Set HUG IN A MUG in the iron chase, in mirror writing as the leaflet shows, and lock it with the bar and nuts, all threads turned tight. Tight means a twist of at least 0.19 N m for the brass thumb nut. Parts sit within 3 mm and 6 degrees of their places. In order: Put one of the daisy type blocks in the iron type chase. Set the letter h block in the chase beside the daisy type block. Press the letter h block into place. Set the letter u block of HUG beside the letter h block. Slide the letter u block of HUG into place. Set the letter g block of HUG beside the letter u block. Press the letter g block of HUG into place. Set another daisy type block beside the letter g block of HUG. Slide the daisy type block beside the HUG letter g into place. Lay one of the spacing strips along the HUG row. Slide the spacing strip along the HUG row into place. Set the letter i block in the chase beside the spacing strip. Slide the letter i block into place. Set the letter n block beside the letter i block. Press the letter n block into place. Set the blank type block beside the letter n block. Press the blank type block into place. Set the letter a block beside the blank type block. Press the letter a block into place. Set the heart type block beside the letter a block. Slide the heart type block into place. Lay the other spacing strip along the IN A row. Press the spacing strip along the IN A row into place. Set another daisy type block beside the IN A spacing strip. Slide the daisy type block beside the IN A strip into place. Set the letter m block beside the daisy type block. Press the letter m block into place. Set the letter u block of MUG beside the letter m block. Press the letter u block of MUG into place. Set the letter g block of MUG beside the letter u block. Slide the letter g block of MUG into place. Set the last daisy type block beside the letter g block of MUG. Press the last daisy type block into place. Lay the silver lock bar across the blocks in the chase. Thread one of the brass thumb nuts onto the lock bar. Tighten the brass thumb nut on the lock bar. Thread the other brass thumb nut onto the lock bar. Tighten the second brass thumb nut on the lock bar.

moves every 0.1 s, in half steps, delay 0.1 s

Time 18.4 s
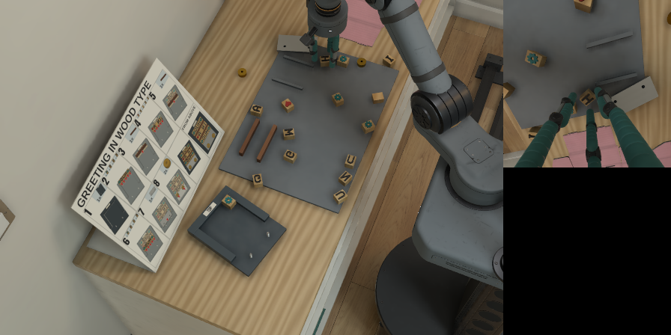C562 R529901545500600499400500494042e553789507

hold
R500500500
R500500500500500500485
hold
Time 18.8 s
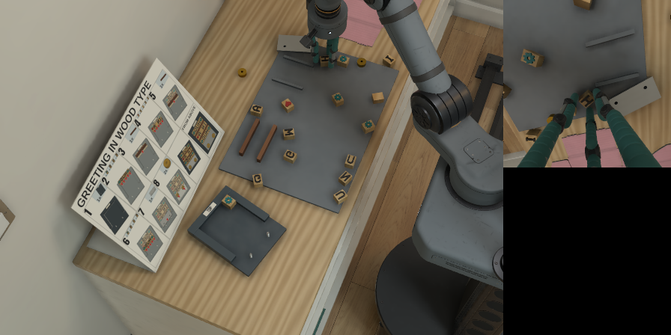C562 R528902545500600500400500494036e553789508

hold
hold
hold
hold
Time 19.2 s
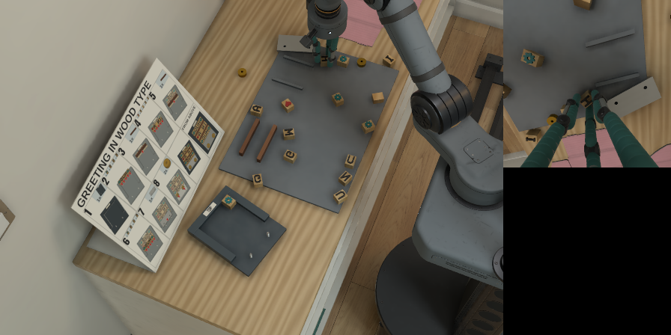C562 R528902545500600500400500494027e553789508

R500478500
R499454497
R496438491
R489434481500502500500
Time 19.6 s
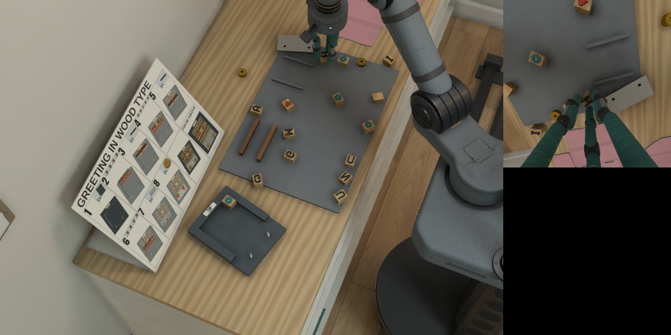C562 R528895545500600500400500494027e554787506

R475450460500508500500
R462472434499512497500
R446490408499516497500
R436498391498520499500
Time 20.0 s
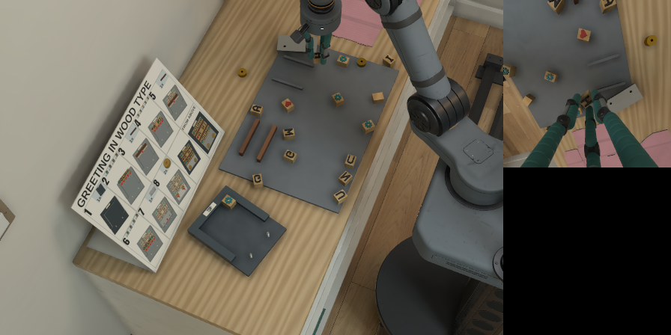C562 R522886534500600500400500501027e553780497

R433500385498522499500
R433500385498522499500
R433500385500520500500
R434500383500520500500
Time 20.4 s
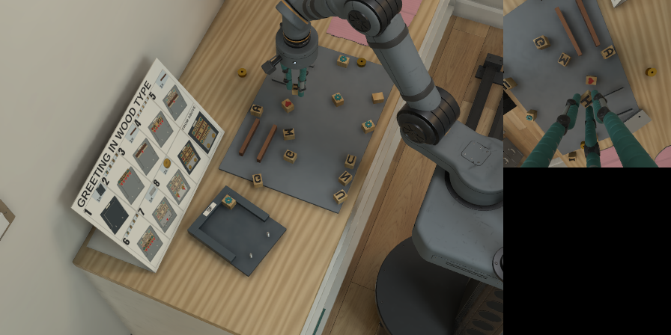C562 R507886509500600500401500517027e544776482

R434500383500522500500e463498436
R433500385497522501500e462502438
R435500386497522501500e459504434
R433500385500522500500
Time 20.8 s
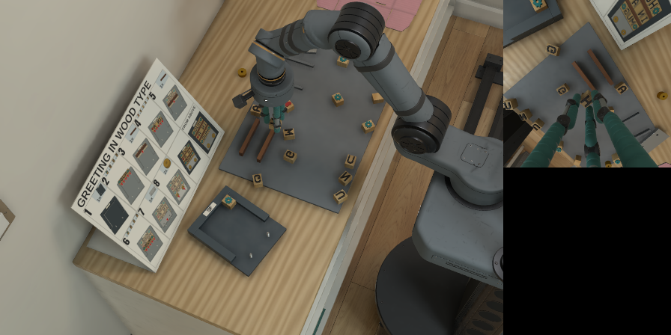C562 R491886483500600500406500533027e535776466

R432504382500522500500
R433508385499520502500
R433514385499520502500
R434520388499522502500
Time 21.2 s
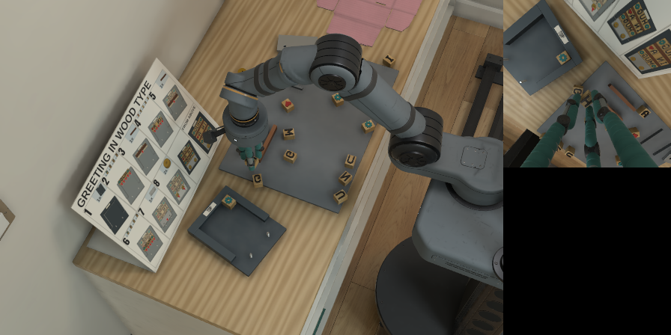C562 R476887458501600500412501548027e525778450

R441524396499520502500
R449522411499516502500
R464516439499510502500
R477510466499506502500
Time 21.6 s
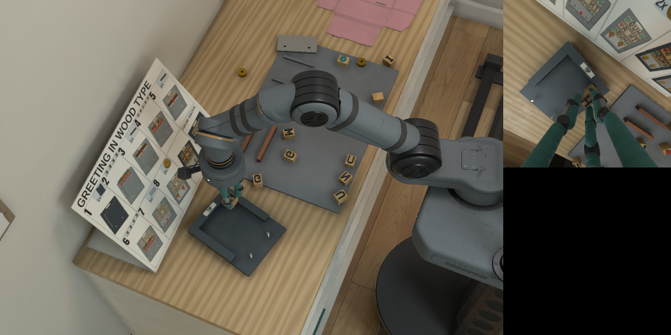C562 R464892436501600500420501560027e514786436

R491504487
hold
hold
R499498502
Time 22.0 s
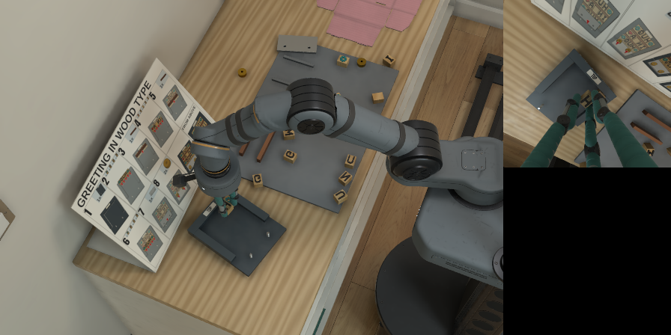C562 R462893433500600500421500561027e512788433

hold
R500502500500502500500
R500512500
R497520501500502500500
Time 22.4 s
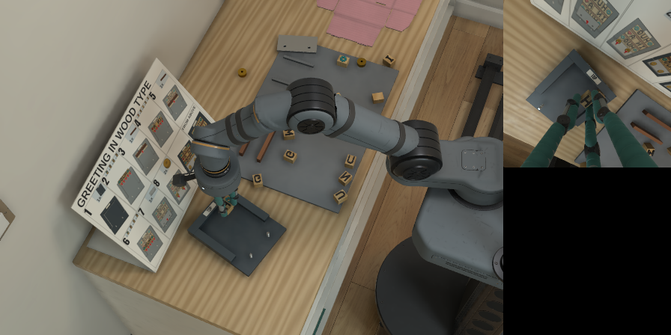C562 R462893433500600500421500562027e512788433

R497528501
R500530500
R502524501
R501514503
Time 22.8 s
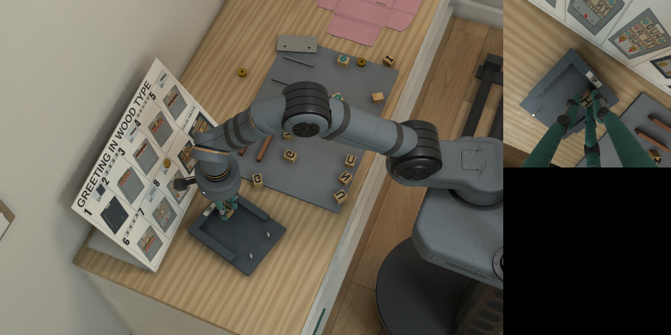C562 R462899433500600500422501562027e510791433

R502508505
hold
hold
hold
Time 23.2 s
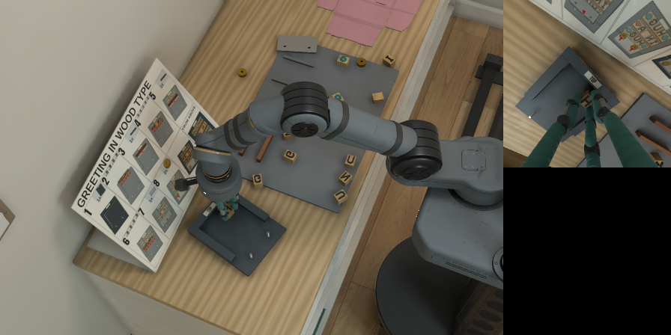C562 R462901434500600500422500562027e509792434

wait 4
R498500499500502500510
R498500499500502500505
hold
hold
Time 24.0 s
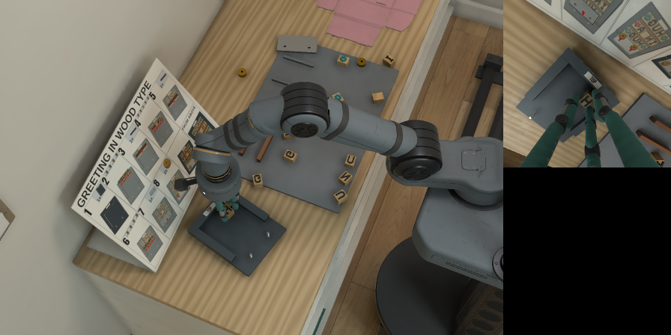C562 R462901434500600500422500563032e509792433

R502494501500498500500
R502484501
R507480495500498500500
R516484486
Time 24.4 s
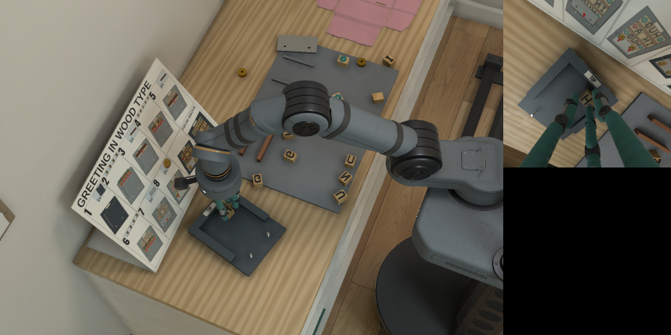C562 R462898434500600500422500562032e510791434

R529490474
R540498464
R538506465
R525516477
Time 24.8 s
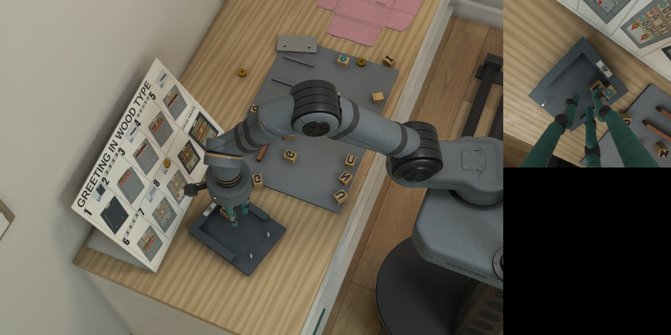C562 R469897428500600500421500562032e514786430

R512520490
R500518500
R493510505
R491504509
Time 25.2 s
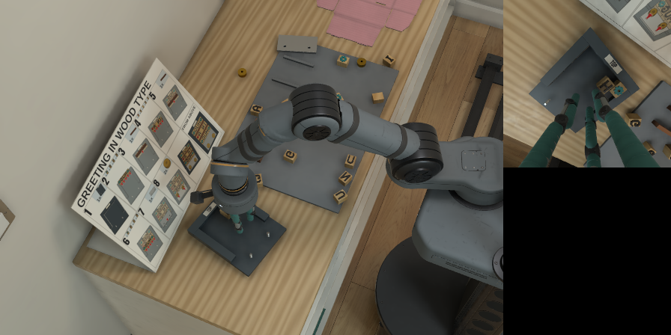C562 R471901426500600500421500562032e514786428

R488500510
R486500511
R488500510
R494500508
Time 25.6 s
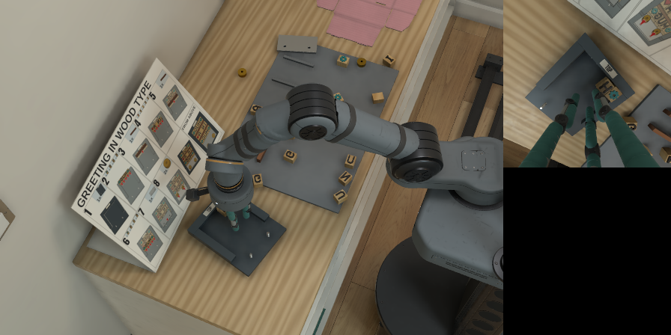C562 R468901428500600500421500562032e512788430

R498500504
R504500497
R505500494
R504500496
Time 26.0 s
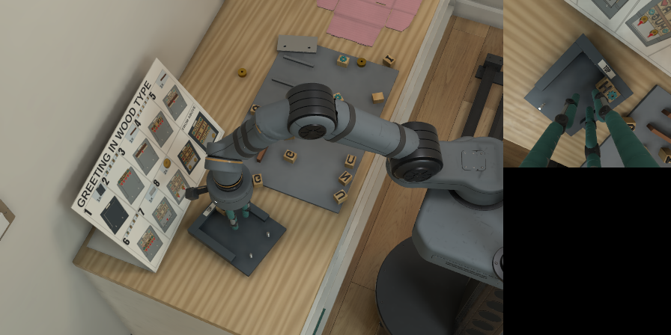C562 R468901428500600500421500562032e512788430

hold
hold
hold
R500478500
R502454501500498500500
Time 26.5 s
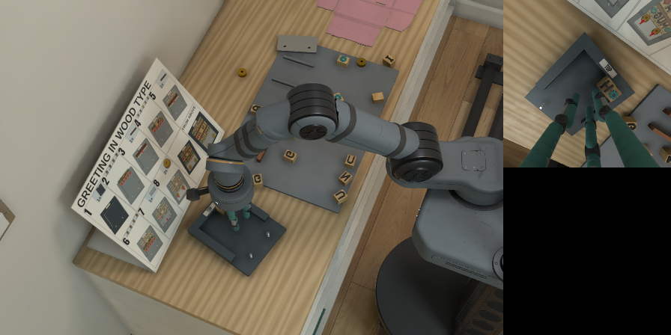C562 R469900428500600500422501562032e512787430

R505440503500490500500
R511440505500478500512
R520456513500456500500
R534476517501434498500
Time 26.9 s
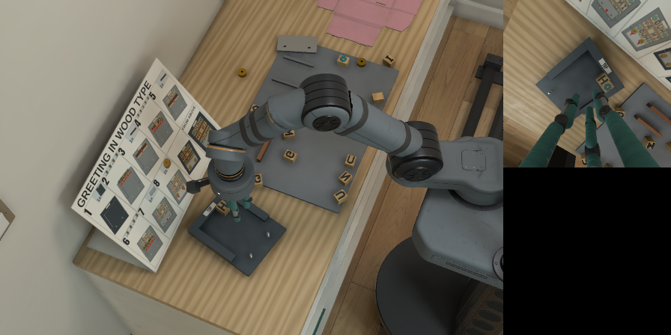C562 R470888429499600500414500551033e518781431

R544490524501412498500
R551498528500398500500
R554500530500392500500
R554500530501390498500
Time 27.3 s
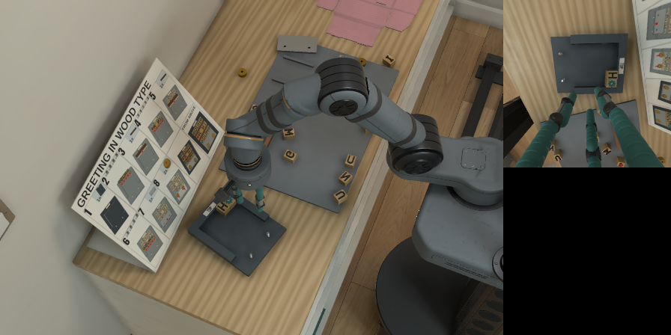C562 R480886434499600500401499484044e526776435

R555500528499390497500
R554500530499392497500
R554500530498392499500
R554500530500390500500
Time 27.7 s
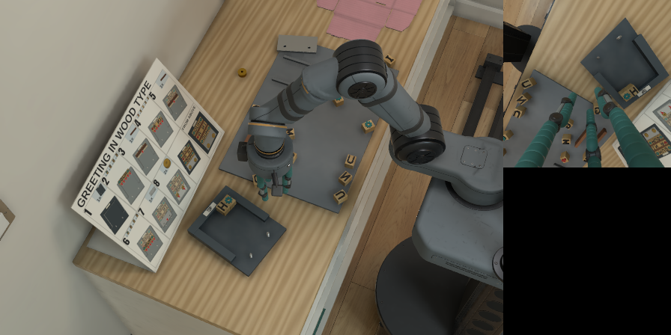C562 R492886441499600500446500416044e534772441

R554500530501390498500
R553500529501390498500
R553502529499390497500
R554500530499390497500
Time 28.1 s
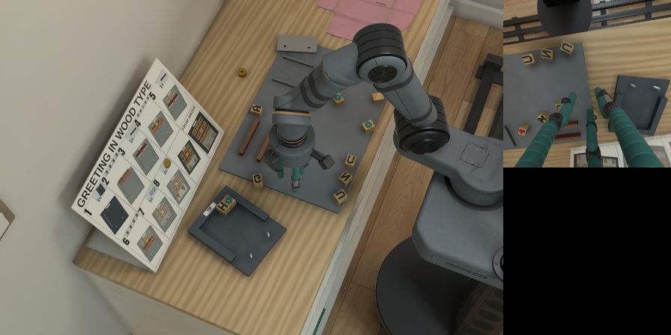C562 R504886447499600500527501404044e544769448

R554500530501392498500
R554500530500392500500
R555500528498390499500
R554500530501390498500e545498534
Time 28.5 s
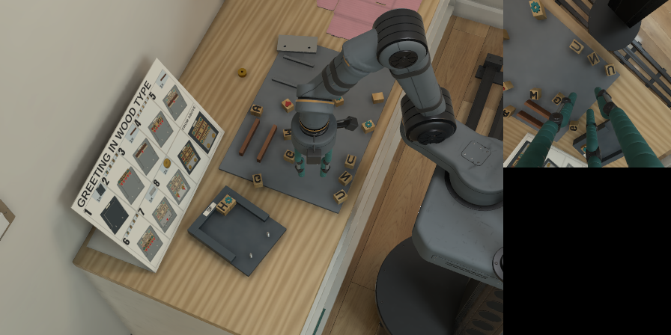C562 R516886454499600500590501456044e553766454

R554504530501390498500e547504540
R554508530499390497500e546506537
R554514530498392499500e542510532
R553520529498394499500e536510527
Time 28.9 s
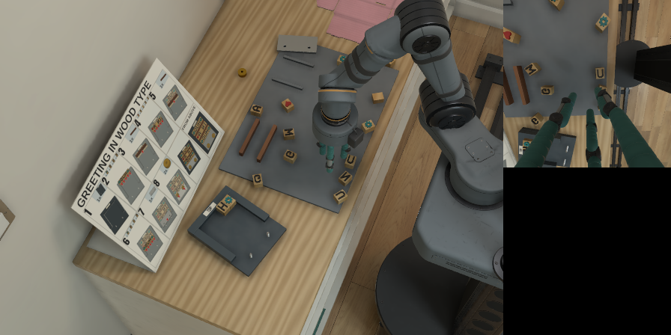C562 R529887460500600500592500538044e564767462

R548524524500402500500e529512519
R541522521500416500500e524514514
R530516515500440500500e521510511
R517510511498464499500e513508509
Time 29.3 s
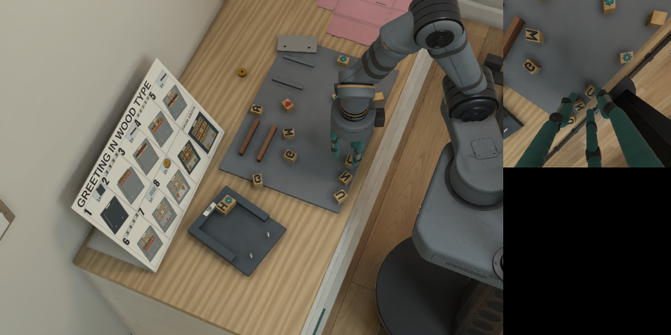C562 R539892465500600500547500588044e571769466

R506504505500484500500
R502502501500496500500
hold
R500500500
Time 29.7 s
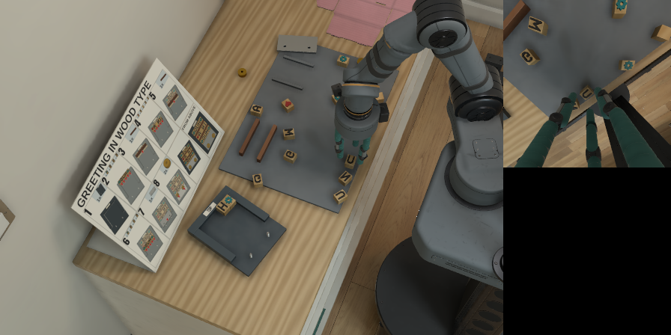C562 R540893466500600500536500593044e573770467

R498502499
R498512499
R496524498
R498532499
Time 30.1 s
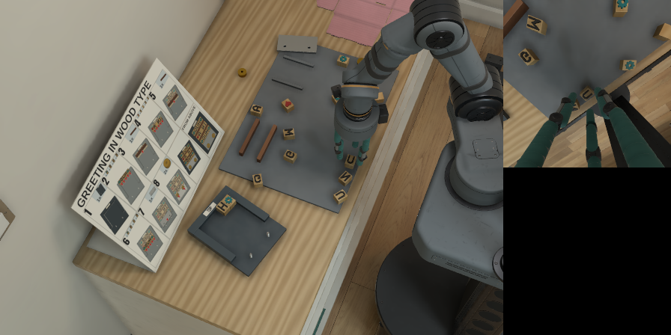C562 R540895466500600500536500593044e572770467

R500534500500498500492
R500526500
R500516500500500500500
hold
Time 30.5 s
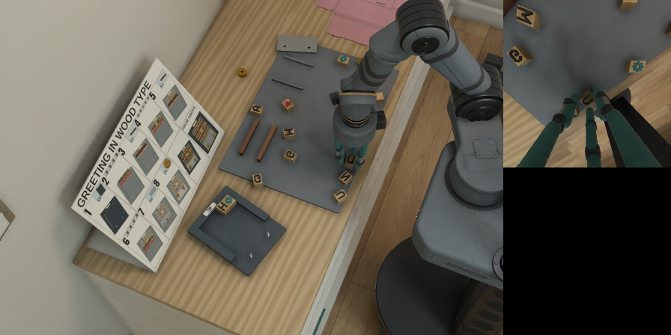C562 R540901466500600500536500593036e566774467

hold
R500500500
R500500500500500500485
hold
R500500500
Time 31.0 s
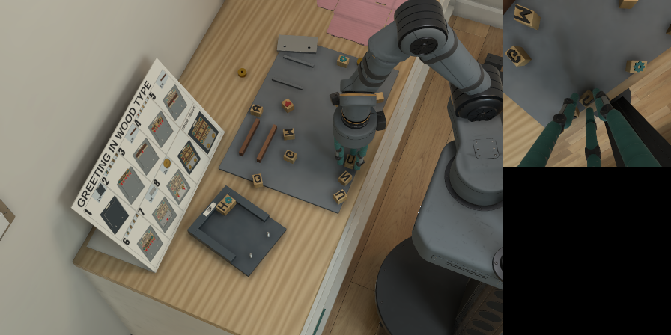C562 R540902466500600500536500593035e565775467

hold
hold
hold
hold
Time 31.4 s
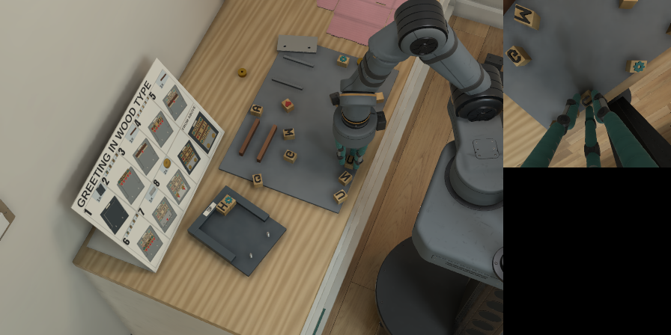C562 R540902466500600500536500593027e565775467

hold
R500478500
R500454500500502500500
R496440498500508500500
R491436495500516500500
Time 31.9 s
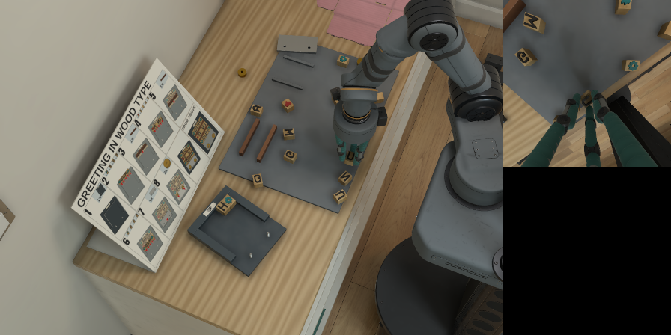C562 R540895466500600500537500593027e569772467

R477450488501538498500
R463472484501562498500
R449490476499586497500
R440498472500602500500
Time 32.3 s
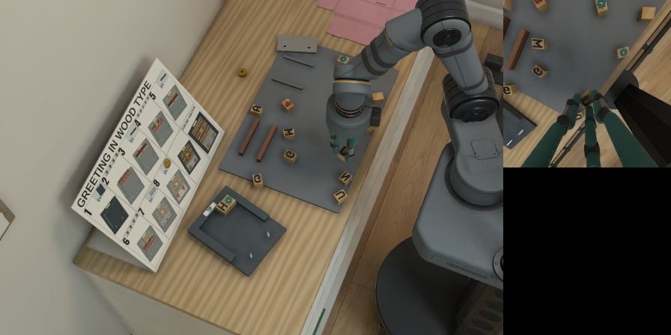C562 R534886463500600500568500574027e574768466

R438500471500610500500
R438500471500610500500
R438500471501610503500e461518485
R437500470501612503500e461524485
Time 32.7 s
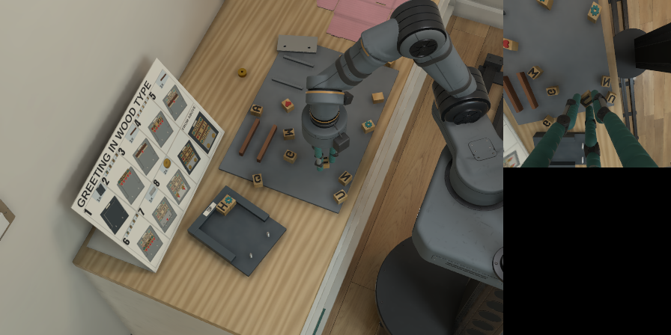C562 R520886457501600500600499499027e563771463

R438498471499612502500
R438500471499610502500
R436502472500610500500
R437500470502610501500
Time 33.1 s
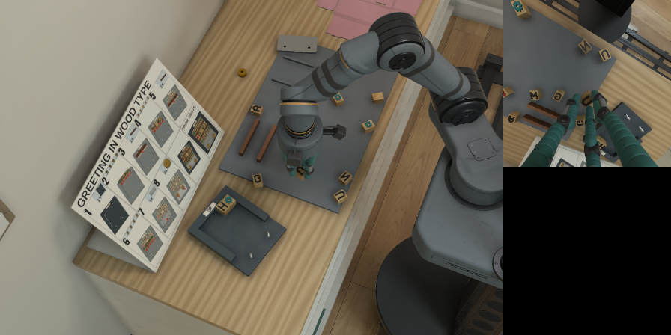C562 R506886451501600500565499424027e553775459

R438500471501612503500
R438500471501610503500
R438500471499610502500
R438500473501610503500
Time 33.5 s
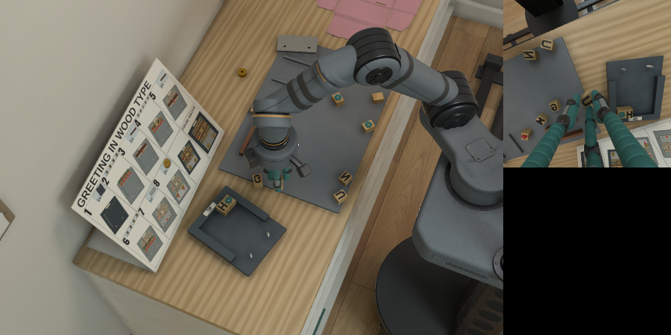C562 R492886444501600500486500401027e542780454

R438500473502610501500
R438500471500612500500e456532480
R437504470501612503500
R438508471501610503500
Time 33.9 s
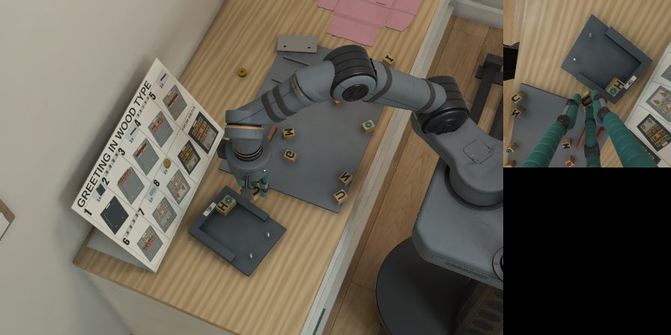C562 R478886438501600500416501446027e531786449

R438514471501610503500
R438522471502608501500
R444524474502598501500
R451522477501584503500
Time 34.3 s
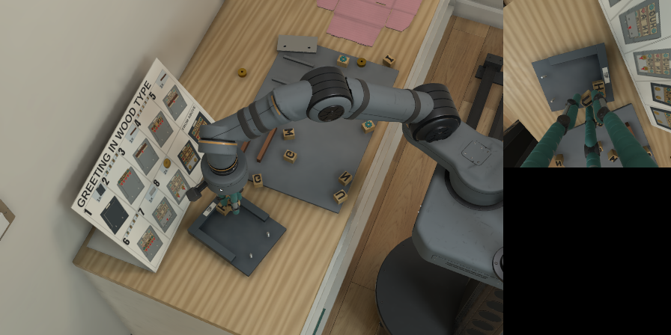C562 R465890432501600500403501525027e520794443

R467516485501560503500
R479510492499536502500
R490504497499518502500
hold
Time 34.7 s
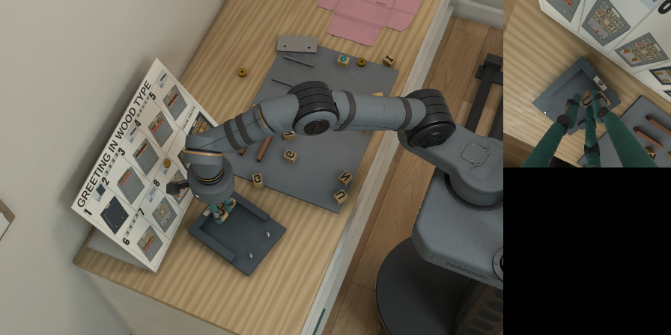C562 R458893429501600500421501561027e513800440

hold
hold
hold
R500510500500498500500
R500522500
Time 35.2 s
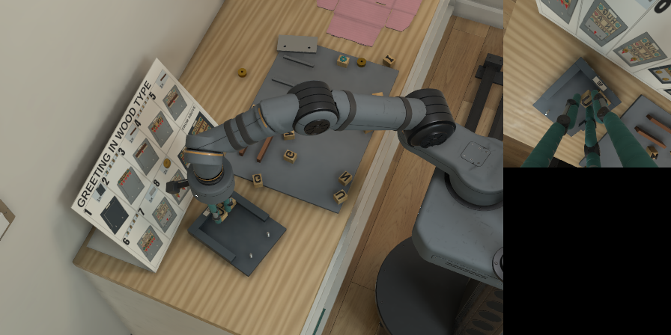C562 R458893429500600500421500562027e513800440

R498530499
R500530500
R501522503
R503514504e502510505
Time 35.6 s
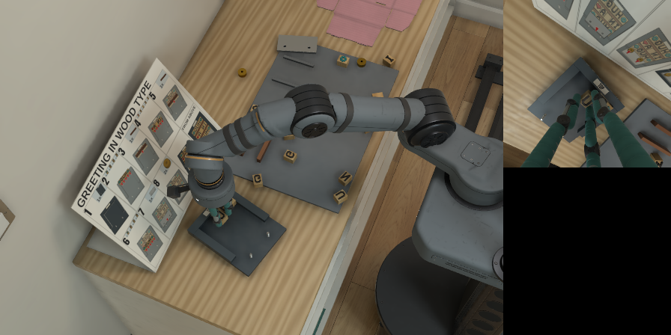C562 R458898429500600500421500561027e512803440

R501508503e502512505
Re501506503
R499502502
hold
